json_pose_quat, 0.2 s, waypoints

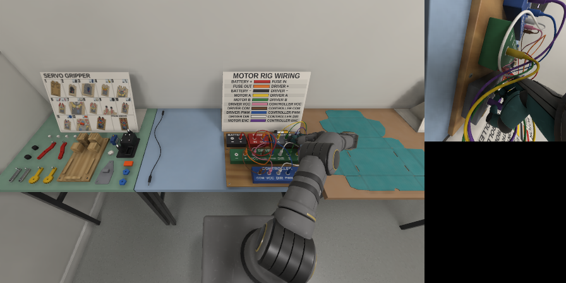R 558 -241 54, 83 21 -52, -27 96 -4, 1, tips 13 29 89, 16 47 91, 5 38 53. Base. Head 0 52. Camera 13 159 702, 62 0 -79, 0 -100 0
{"arm": {"position": [0.558, -0.241, 0.054], "rotation": [0.486, -0.127, 0.863, 0.050], "gripper": 0.001, "thumb": [0.013, 0.029, 0.089], "index": [0.016, 0.047, 0.091], "middle": [0.005, 0.038, 0.053]}, "base": [0.000, 0.000, 0.000], "head": [-0.001, 0.907]}

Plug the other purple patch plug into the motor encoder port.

{"arm": {"position": [0.558, -0.241, 0.052], "rotation": [0.481, -0.149, 0.861, 0.064], "thumb": [0.014, 0.023, 0.091], "index": [0.015, 0.056, 0.091], "middle": [0.005, 0.036, 0.060]}, "base": [-0.001, 0.000, 0.000]}
